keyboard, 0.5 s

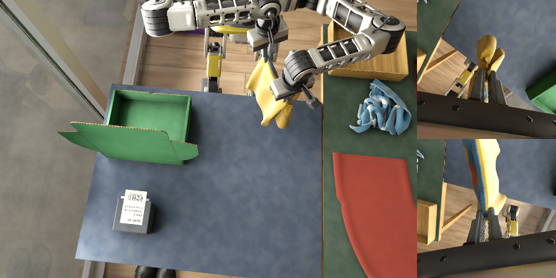R 185 918 558, 15 97 -16, -93 9 -34, 8. L 236 916 416, 7 100 5, -94 8 -34, 8. Base. Camera 1220, 0 96 29, 100 0 0

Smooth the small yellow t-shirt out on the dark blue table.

R> a8 f13 w6 i2 q13 l2 L> d23 f13 w21 i2 q13 l2
